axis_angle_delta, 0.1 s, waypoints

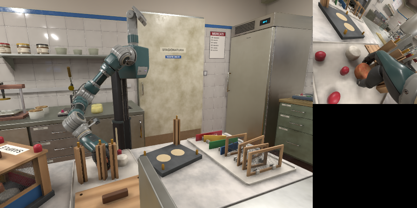R 234 -552 28, 17 0 -99, 99 -1 17, 52, tips 16 9 125, 24 76 126, 6 76 126, -10 40 66, -22 39 59. Base. Camera 717 -1018 406, -43 88 -19, 90 44 -2

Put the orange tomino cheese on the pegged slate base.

position: 0.0 0.0 0.0; gripper: 5.1; thumb: 0.0 0.3 0.0; index: 0.0 -0.2 0.0; middle: 0.0 -0.3 0.0; ring: 0.0 0.0 0.0; little: 0.0 0.0 0.0
base: 0.0 0.0 0.0
